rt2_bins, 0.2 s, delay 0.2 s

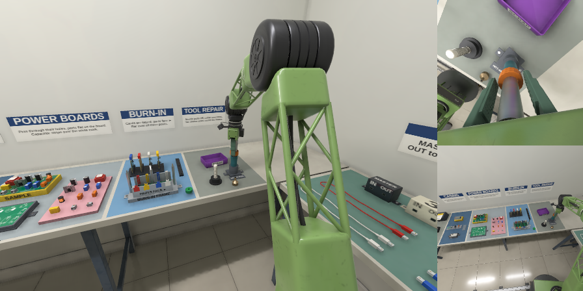R 817 -39 883, 0 0 -100, 91 -43 0, 51. Base. Head -10 22. Camera 32 179 1248, 91 -16 -37, -17 -99 0

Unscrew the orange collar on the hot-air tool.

0 128 128 128 128 128 64 132 128 128 128 128 128
